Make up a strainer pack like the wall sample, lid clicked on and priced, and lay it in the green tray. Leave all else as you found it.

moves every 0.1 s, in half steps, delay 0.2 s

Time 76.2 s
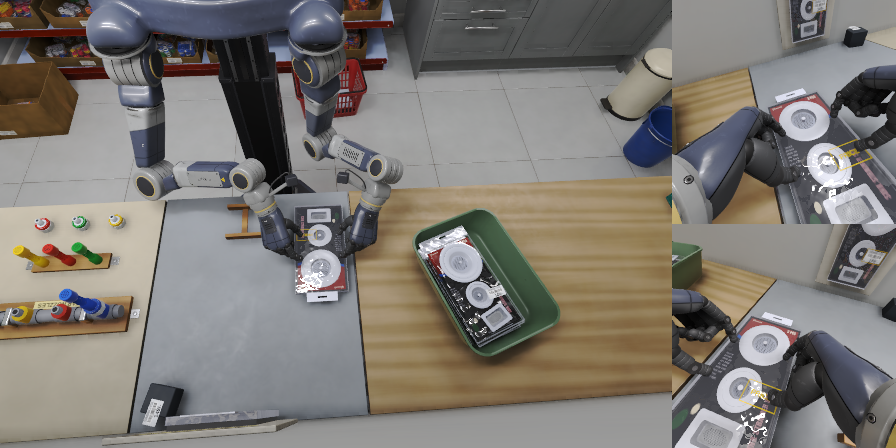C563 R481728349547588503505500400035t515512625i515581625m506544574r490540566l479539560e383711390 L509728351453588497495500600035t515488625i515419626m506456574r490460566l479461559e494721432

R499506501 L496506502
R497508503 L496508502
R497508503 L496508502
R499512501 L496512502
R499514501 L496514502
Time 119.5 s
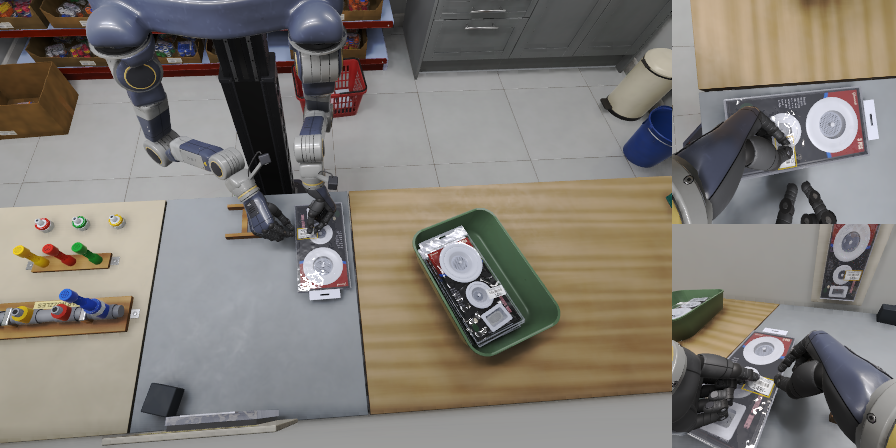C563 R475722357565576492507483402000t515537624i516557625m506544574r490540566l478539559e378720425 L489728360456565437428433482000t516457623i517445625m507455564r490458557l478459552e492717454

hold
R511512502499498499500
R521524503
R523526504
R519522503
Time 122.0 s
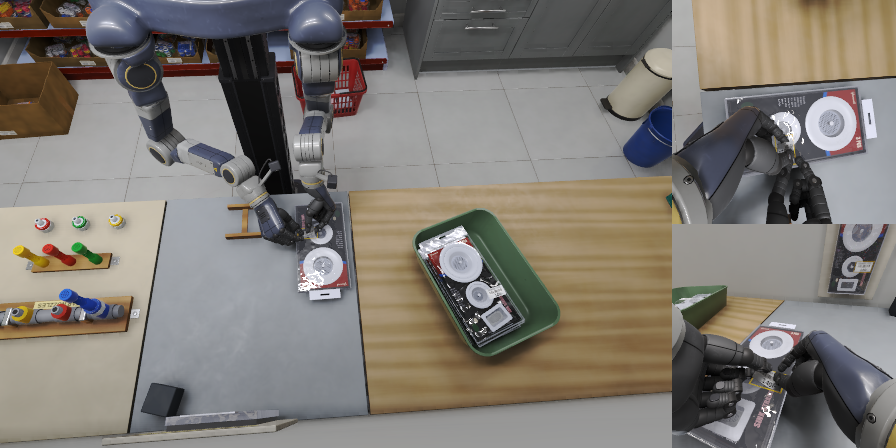C563 R481729357566574492508482402000t517540624i516557625m506544574r490540566l478539559e380720426 L488727360457565437428433482000t516462624i516439625m507455564r490458557l478459552e492718453

Rt487485502 L504500501t500504500m500501505l500501504
Rt487484502 L506500502t499504501m500500505r500502506
L506500502i499500501m500500504r500501504l500500503
Rt487483501 L507500501m499499503r499500504
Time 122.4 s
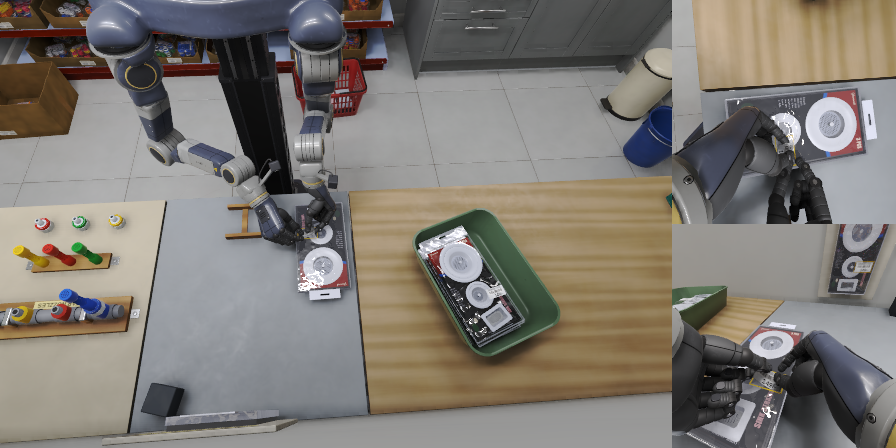C563 R481729357567574492508482402000t517540624i516557625m506544574r490540566l478539559e380720426 L489727361457564437428433482001t516464624i516440625m507456567r490458559l478460554e492717454

Rt486483501 L509500502t500501500m500500502r500500502l500500502
Rt486483501 L509500502m500500502r500500502
Rt486483502 L510498501m500500502r500500502l501500501
Rt486483502 L511498502r500500502
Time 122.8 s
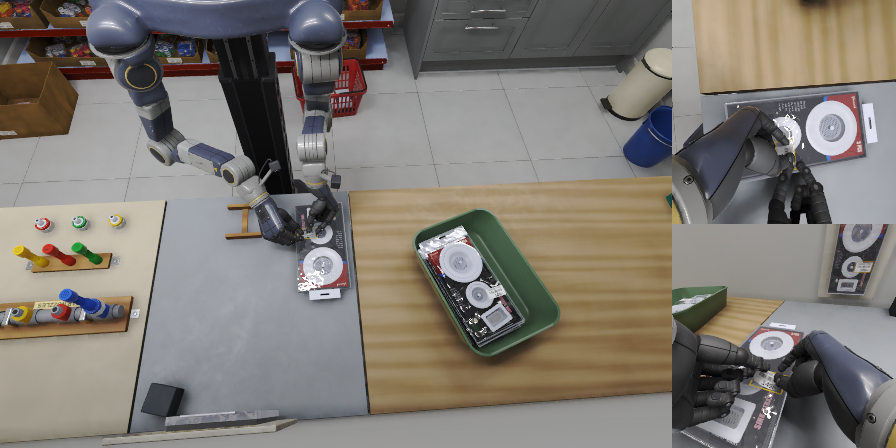C563 R481729357567574492508482402000t516538624i516557625m506544574r490540566l478539559e380720426 L491727361457565437428433482004t515467625i515439626m506456571r490459564l478460557e491717454

L513498503m500500502l501501501
Rt486483501 L513498503
Rt486482501 L511498502
hold
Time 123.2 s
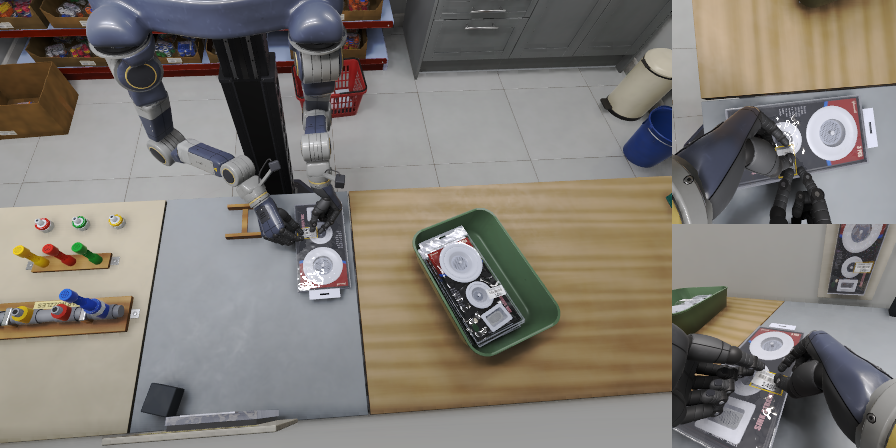C563 R481729357567574492508482402000t516538624i516557625m506544574r490540566l478539559e380720426 L493727361457565437428433482004t515467624i515440626m506456574r490459566l479460559e491717454

hold
hold
Rt485483501
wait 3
R497510503 L510496504
R498502506 L520492504
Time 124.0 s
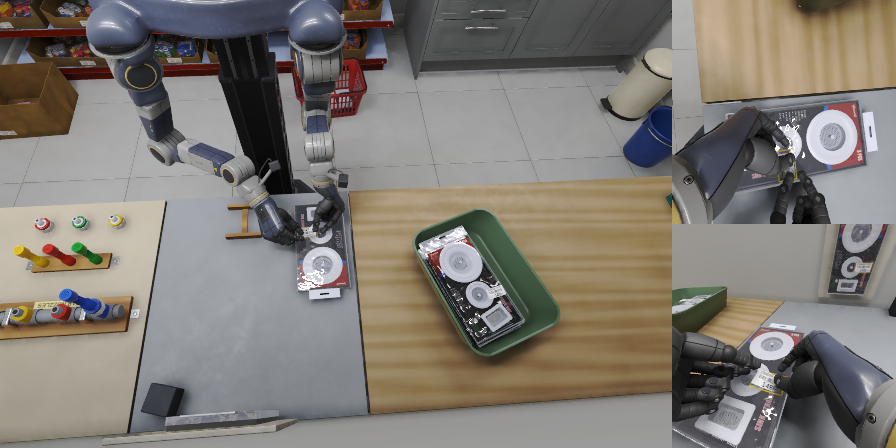C563 R481728357567574492508482402000t515537624i516557625m506544574r490540566l478539559e380720426 L495727361457564437428433482004t515467624i515440626m506456574r490459566l479461559e490717454

R499494504t487485501 L523486504
R502490504 L521480503
R516492503t492492500 L524472503
R529498504t495497500 L523466504
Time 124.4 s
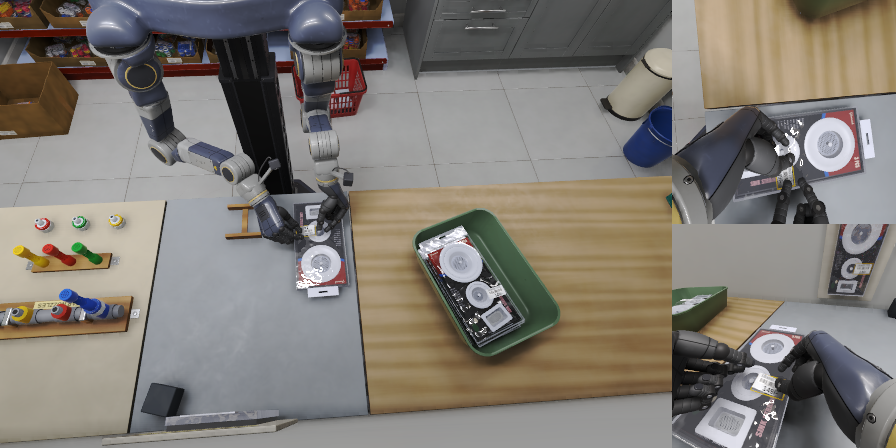C563 R481727357566575492508482402004t510531625i516557625m506544574r490540566l478539559e381721427 L498725362456565437428433482004t515467624i515440626m506456574r490459566l479461559e490718453

R523508504t501500500 L520468504
R509518502t504503501 L516478503
R500526500t505504501 L507488501
R500528500t502505500
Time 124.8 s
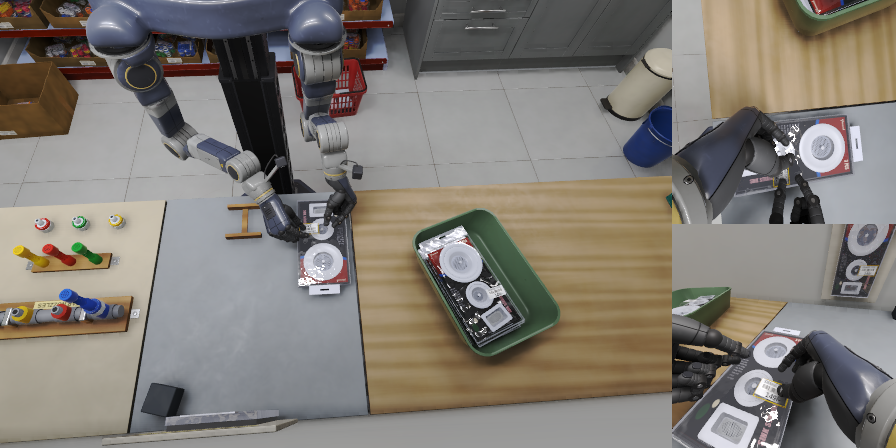C563 R485726358566575492508482402009t504526625i516557625m506544574r490540566l478539559e389721432 L503719362457564437428433482004t515467624i515440626m506456574r490459566l479461559e490719446

R501524499t500502500
Rt497501499
R503510497t496500499
R500500497t494499500
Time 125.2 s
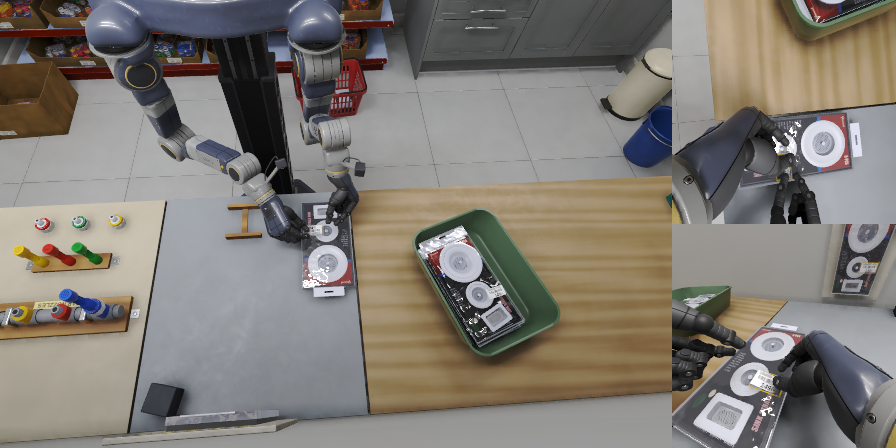C563 R485728358566574492508482402000t516535625i516557625m506544574r490540566l478539559e387721430 L504717362457565437428433482004t515467624i515440626m506456574r490459566l479461559e490720444

R500490497t494498500
R501484499
R516486503t499499500
R529492504t503501500e545496521
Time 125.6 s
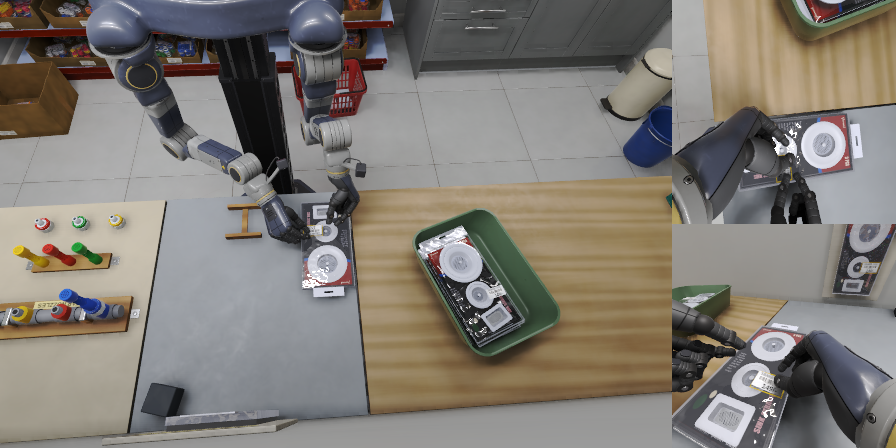C563 R485728358565575492508483402000t513536625i516557625m506544574r490540566l478539559e389721431 L504718362457565437428433482004t515467624i515440626m506456574r490459566l479461559e490720444

R523504504
R506516502
R499520501
R497516500t501500500
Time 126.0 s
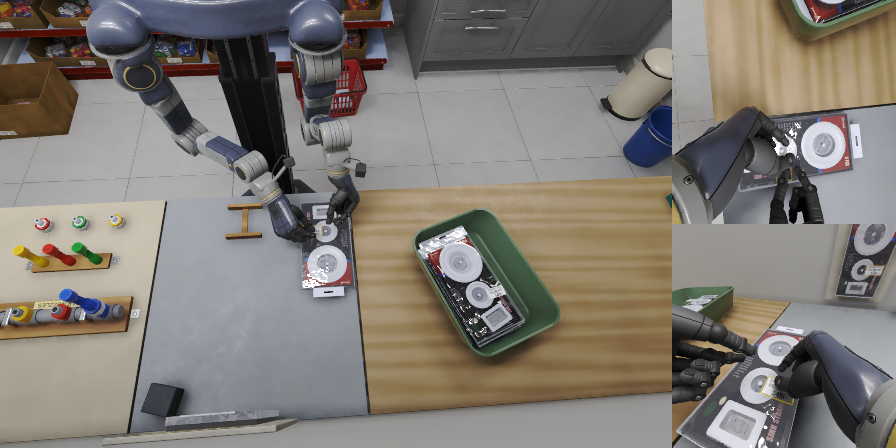C563 R490727358565575492508483402000t514536625i516557625m506544574r490540566l478539559e396720435 L504718362457565437428433482004t515467624i515440626m506456574r490459566l479461559e490720444

R497514500
R499510501t497498500
R500502500
R500494500t495496501
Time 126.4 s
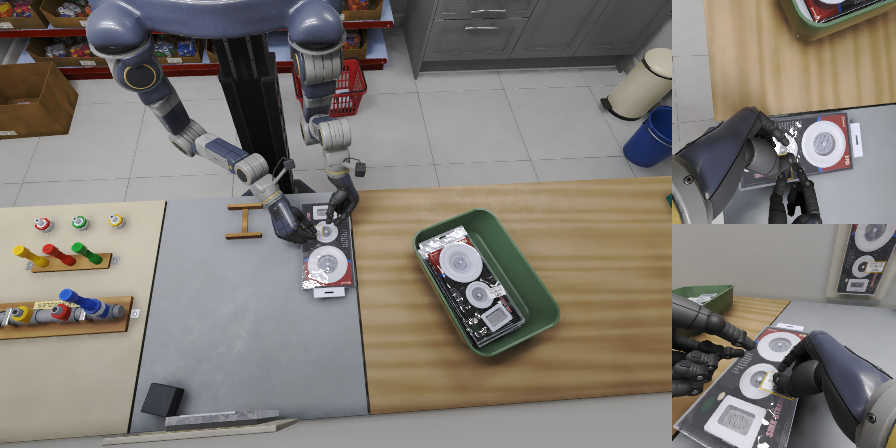C563 R489729358566575492508482402000t518539624i516557625m506544574r490540566l478539559e394720434 L504717362457564437428433482004t515467624i515440626m506456574r490459566l479461559e490720444

R500484500t494496501
R499476501
R499482501t499500500
Rt502501500
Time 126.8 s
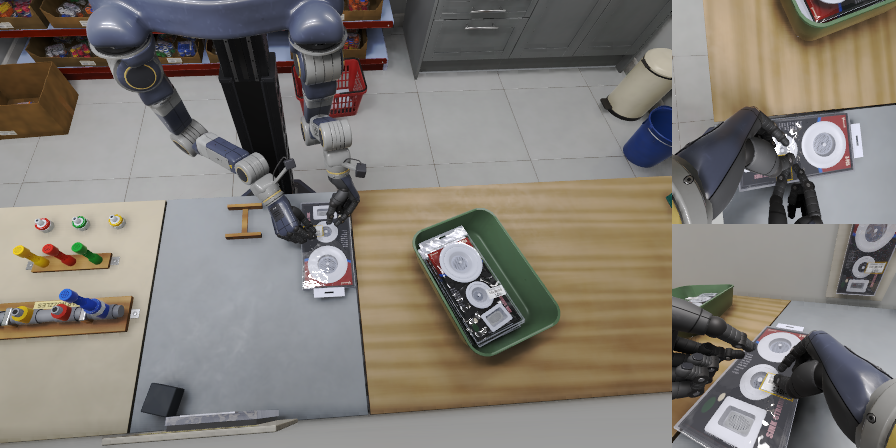C563 R490728358565575492508483402000t514536624i516557625m506544574r490540566l478539559e395720435 L504718362456565437428433482004t515467624i515440626m506456574r490459566l479461559e490720444

R499498501
hold
hold
hold
hold
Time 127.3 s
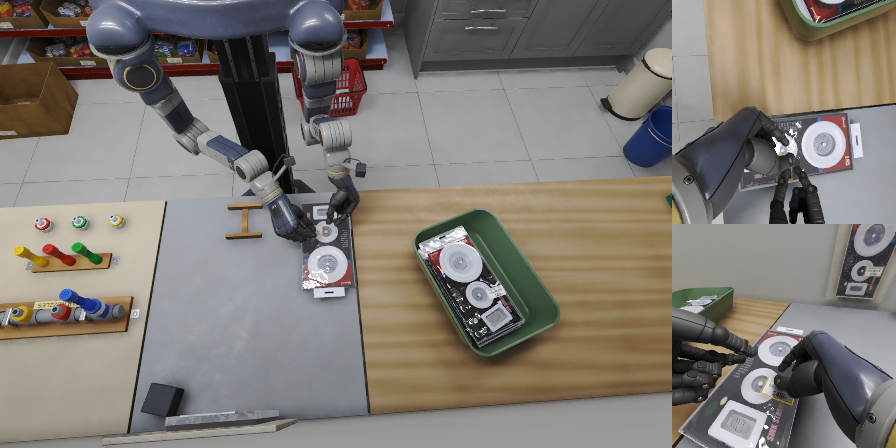C563 R489726358565575492508483402000t515536625i516557625m506544574r490540566l478539559e397720436 L504718362457565437428433482004t515467624i515440626m506456574r490459566l479461559e490720444

R509502508500504500500
R518506513500506500500
R518508510500504500500
R512510505
R506510502
